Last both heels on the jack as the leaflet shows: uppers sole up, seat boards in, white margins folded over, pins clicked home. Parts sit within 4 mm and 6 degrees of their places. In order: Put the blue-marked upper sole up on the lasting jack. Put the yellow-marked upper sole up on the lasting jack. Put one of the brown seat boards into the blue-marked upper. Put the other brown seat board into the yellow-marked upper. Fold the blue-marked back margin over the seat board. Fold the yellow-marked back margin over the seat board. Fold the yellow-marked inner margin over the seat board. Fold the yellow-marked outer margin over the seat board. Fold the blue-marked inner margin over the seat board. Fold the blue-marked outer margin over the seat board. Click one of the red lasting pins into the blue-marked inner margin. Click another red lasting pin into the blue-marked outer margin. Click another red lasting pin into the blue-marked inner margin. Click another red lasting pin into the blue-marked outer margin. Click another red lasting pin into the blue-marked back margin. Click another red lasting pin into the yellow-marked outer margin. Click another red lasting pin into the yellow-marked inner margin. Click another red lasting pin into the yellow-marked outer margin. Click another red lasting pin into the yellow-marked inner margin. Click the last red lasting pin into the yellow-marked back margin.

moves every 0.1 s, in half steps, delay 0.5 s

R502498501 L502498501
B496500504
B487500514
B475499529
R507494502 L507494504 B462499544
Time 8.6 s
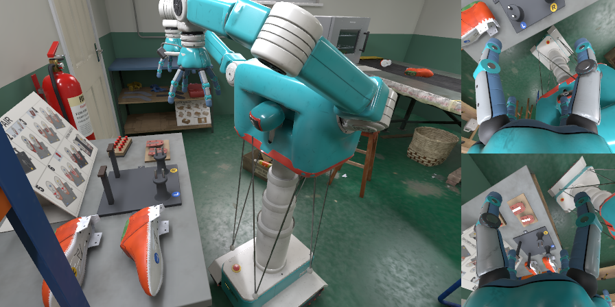C531 R449554497500600500557500418126t500427623i572500623m500572623r428500623e467522565 L477552417500600501444499583126t500573623i573500623m500427623r427500623e525511365

B452500554
R502498501 L504496501 B445500566
B440500576
B436500585
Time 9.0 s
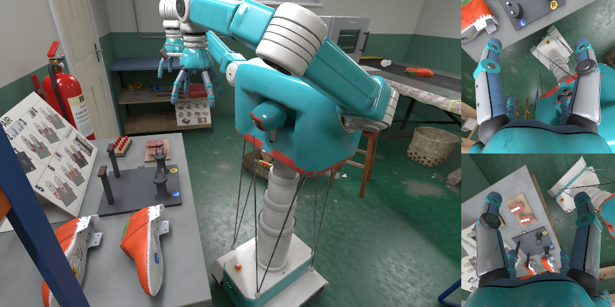C531 R450554497501600500559500419126t500427623i572500623m500572623r428500623e467522565 L480553417500600501442500581126t500573623i573500623m500427623r427500623e528511366

R500498500 B437501588
L501498502 B442502588
R499498498 B449502585
B457502579
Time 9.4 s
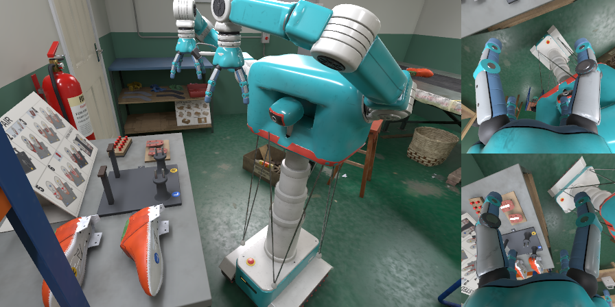C531 R461553497500600500567500426126t500427623i572500623m500572623r428500623e469521566 L500552422500600500433499574126t500573623i573500623m500427623r427500623e554510376

B468502566
B481504550
L496500495 B492504538
R497498497 B498503531
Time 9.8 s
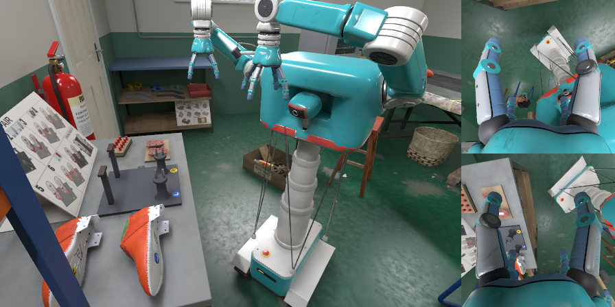C531 R477553497500600500580500440126t500427623i572500623m500572623r428500623e472521567 L529552431500600500420499560126t500573623i573500623m500427623r427500623e587510394

B499503535
B499504546
B500506557
B499507565
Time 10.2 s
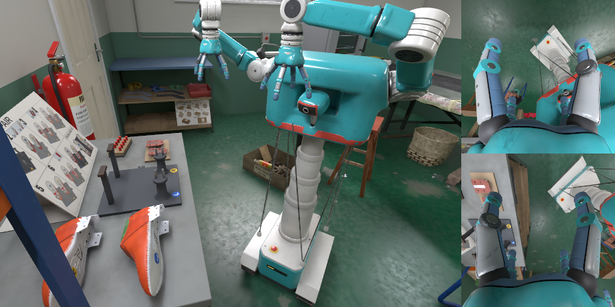C531 R484553492500600500587500451126t500427623i572500623m500572623r428500623e471521562 L544552433500600500413499550126t500573623i573500623m500427623r427500623e608511405

R501500498 B499508567
B499510564
B499512552
B498514538
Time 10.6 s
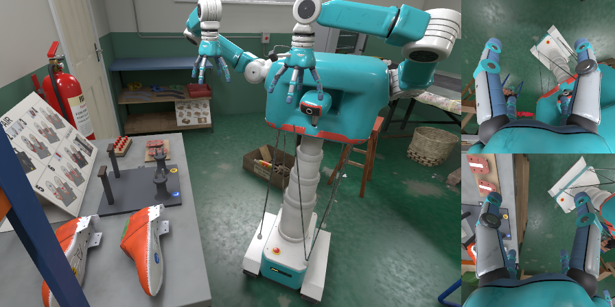C531 R484553479500600500592500461126t500427623i572500623m500572623r428500623e464521548 L551552427500600500408500539126t500573623i573500623m500427623r427500623e618511408

B498515522
B500516507
R498496507 L499496504 B505517500
R499496502 B514518495
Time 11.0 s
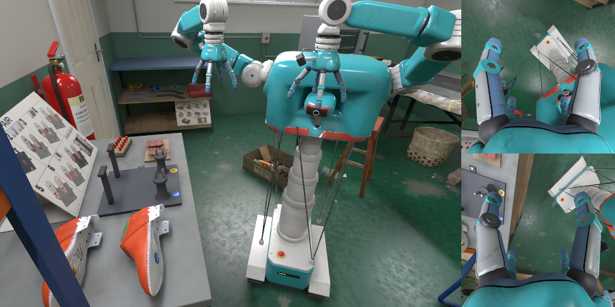C531 R489554457500600500598500479126t500427623i572500623m500572623r428500623e456521522 L565552419500600500402499521126t500573623i573500623m500427623r427500623e634511413

B523517484
R500500494 B531516479
R499500498 B540515479
B547514478
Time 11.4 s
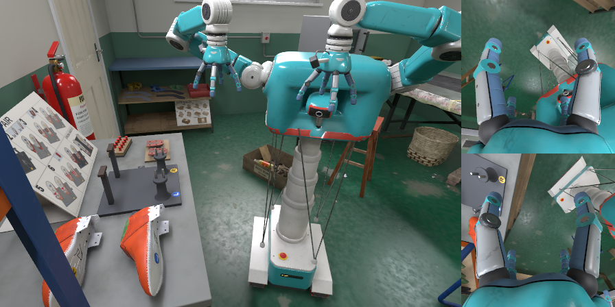C531 R492554449500600500599500486126t500427623i572500623m500572623r428500623e454521509 L570552416500600500401500514126t500573623i573500623m500427623r427500623e640511416

B554513478
B558512478
B562511478
B566510477
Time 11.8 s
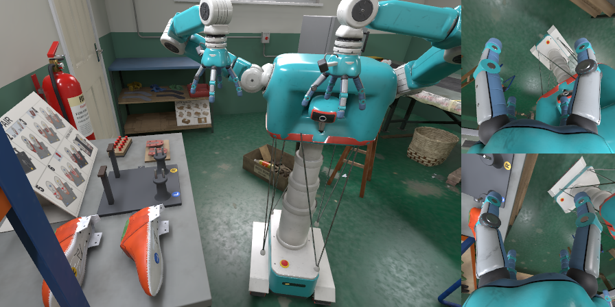C531 R491554434500600500599500489126t500427623i572500623m500572623r428500623e452522494 L570552403500600500401500512126t500573623i573500623m500427623r427500623e641511406

B568509477
B567508477
R499498502 B565507477
B563505477
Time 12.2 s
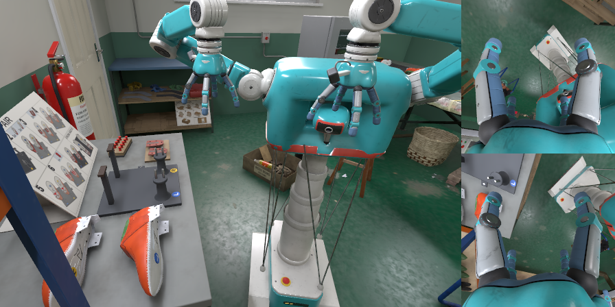C531 R488554409500600500599500489126t500427623i572500623m500572623r428500623e450522471 L567552378500600500401500512126t500573623i573500623m500427623r427500623e638510383

B559504477
L499498502 B553504477
B547503477
B539502477
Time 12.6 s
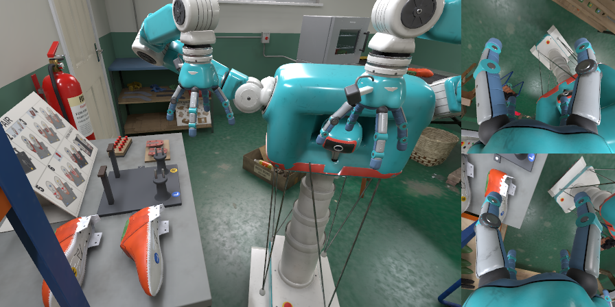C531 R485554379500600500599500489126t500427623i572500623m500572623r428500623e446522441 L563552348500600500401500512126t500573623i573500623m500427623r427500623e635511353

B531502477
B522501479
B513501480
R502496506 L502496506
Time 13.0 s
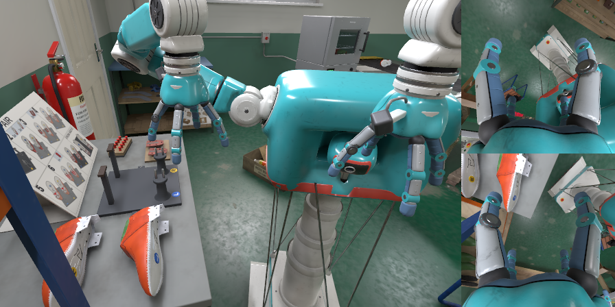C531 R482554354500600500599500489126t500427623i572500623m500572623r428500623e443522415 L560552323500600501401499512126t500573623i573500623m500427623r427500623e632511327

hold
hold
R500498500
hold
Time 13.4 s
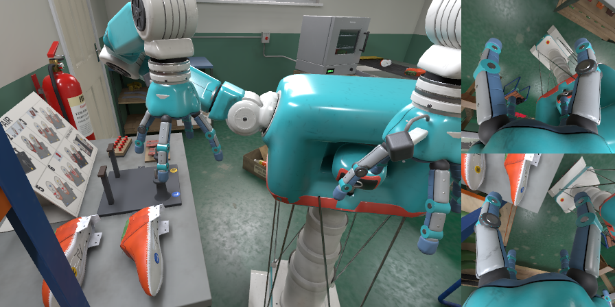C531 R479554344500600500599500486126t500427623i572500623m500572623r428500623e441522403 L557552311500600501401499514126t500573623i573500623m500427623r427500623e629510312

hold
hold
Rt500499500i501500500m500501500r499500500 B500500500
Rt500492496i508500496m500508496r492500496
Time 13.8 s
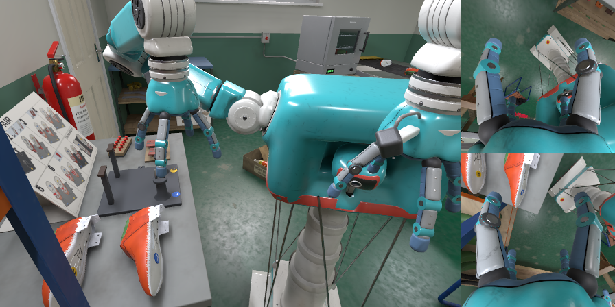C531 R479553346500600500599500485126t500427623i572500623m500572623r428500623e442522405 L556552312500600500401499516126t500573623i573500623m500427623r427500623e627510310

Rt500481489i519500489m500519489r481500489
Rt500473481i527500481m500527481r473500481
Rt500477480i525500479m500525479r475500479
Rt500486486
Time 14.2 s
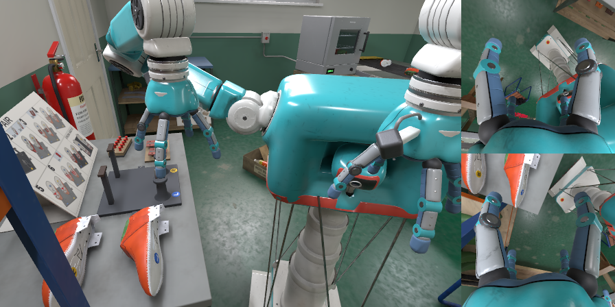C531 R479553346500600500599500485126t500427623i572500623m500572623r428500623e442522405 L556552311500600500401500516126t500573623i573500623m500427623r427500623e627511310

hold
hold
hold
R485524498498506499500t500504503i496500504m500496504r504500504
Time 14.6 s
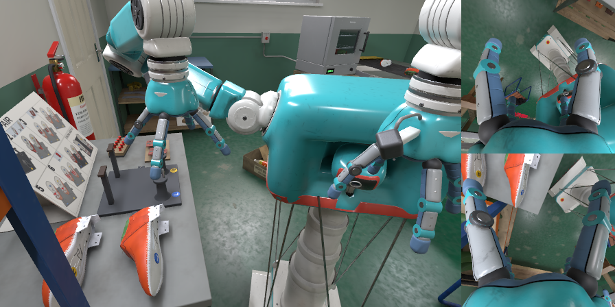C531 R479554346500600500599500485126t500404609i594500610m500594610r406500610e442522405 L556552311500600500401500516126t500573623i573500623m500427623r427500623e627511310

R469552494493512496500t500512509i489500509m500489509r511500509
R455576494490520492500t500510508i490500508m500490508r510500508
R446590492487526491500t500502500i496500503m500496503r504500503e471634516
R442596493485530492500e490604548
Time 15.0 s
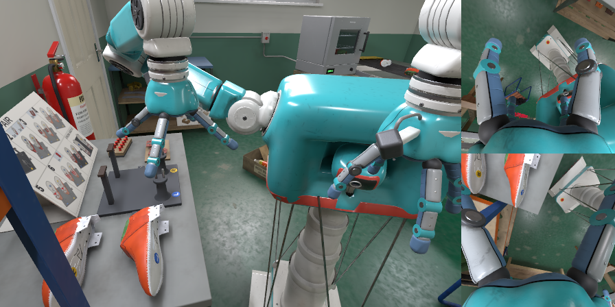C531 R479554346500600500599500485126t500396600i603500601m500603601r397500601e442522405 L556552311500600500401500516126t500573623i573500623m500427623r427500623e627511310

R440598493485532492500t500498496e500586562
R440596493485532490500t500505503i514500486m500514486r486500486e509586562
R440596493485530490500t500499499i508500493m500508493r492500493
R447588494488526493500t500509505i493500505m500493505r507500505
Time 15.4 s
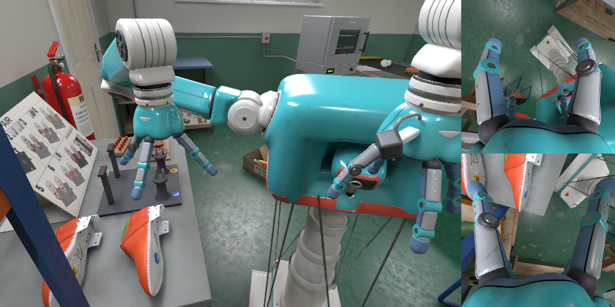C531 R473564345503600496597496477126t500411615i593500611m500593611r407500611e436538405 L556552311500600500401499516126t500573623i573500623m500427623r427500623e627511310

R459574493490520494500t500503502i502500498m500502498r498500498
R469554494493514498500i497500500m500498500r503500500
R479534498496508499500i502500497r498500497
R489516499i496500501m500497501r504500501
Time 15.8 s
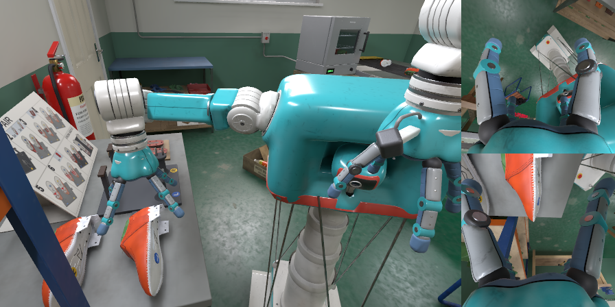C531 R458588341510598482587483454126t500410612i595500609m500595610r405500610e436560416 L556552311499600500401499516126t500573623i573500623m500427623r427500623e627511310

R498502501t500506503i497500502r503500502
R502496501500500500500t500518508i479500511m500481511r521500511
Rt500499500i497500502m500497502r503500502
Rt500494497i499500500m500498501r501500500
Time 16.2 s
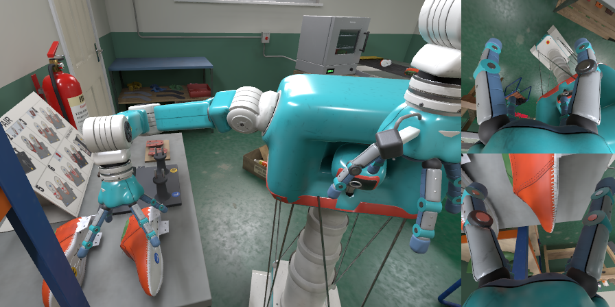C531 R450603340510596474580477445126t500413614i592500612m500592612r408500612e439573423 L556552311500600500401499516126t500573623i573500623m500427623r427500623e627511310

Rt500490495i506500496m500505497r494500496
Rr496500498
hold
hold
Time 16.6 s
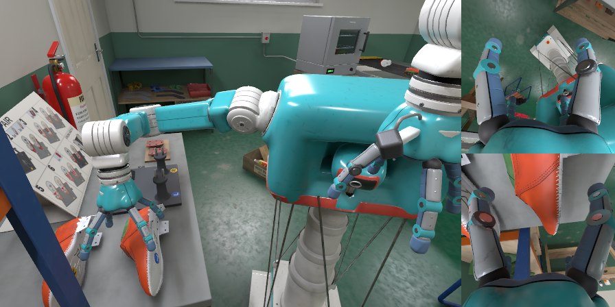C531 R449605339510596474579476444126t500424619i581500618m500583617r419500618e440574424 L556552311500600500401499516126t500573623i573500623m500427623r427500623e627511310

Ri501500500
hold
R500496500
hold
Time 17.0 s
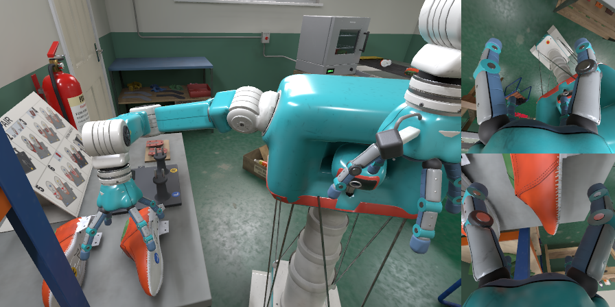C531 R449605340511596474579476444126t500414615i586500615m500586615r414500615e440574424 L556552311500600500401500516126t500573623i573500623m500427623r427500623e627511310

R501496502
hold
hold
R502526506
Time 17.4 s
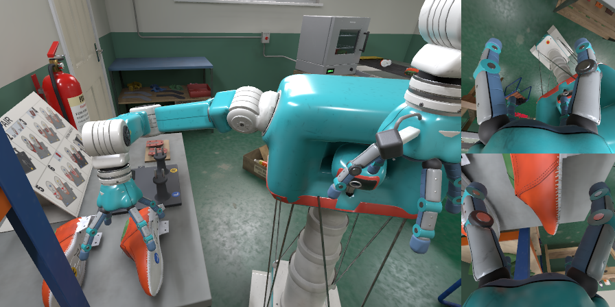C531 R449604340510596474579476444126t500413614i587500614m500587615r413500614e440574424 L556552311500600500401500516126t500573623i573500623m500427623r427500623e627511310

R503556512498498501500
R504570515
R504566514499498502500
R503552512
